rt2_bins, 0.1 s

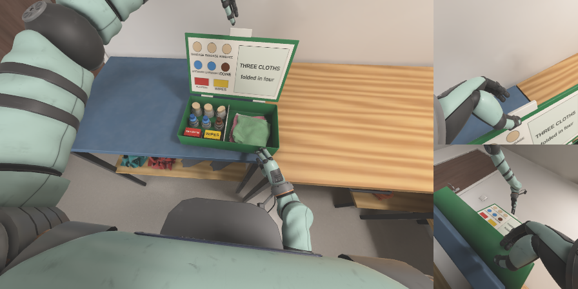R 349 -114 861, 76 33 -56, 51 22 83, 20, tips 13 23 104, 18 55 105, 3 56 105. L 678 15 1135, -11 -52 -85, -99 6 9, 41, tips 13 -12 105, 18 -66 105, 4 -66 105. Base. Head 6 54. Camera 131 7 1342, 46 6 -88, 10 -99 -1

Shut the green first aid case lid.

0 128 128 128 128 128 128 192 128 128 128 128 128 128 128 128 128 128 126 126 128 128 128 127 128 128 128 128 128 128 128 129 128 128 128 128 128 128
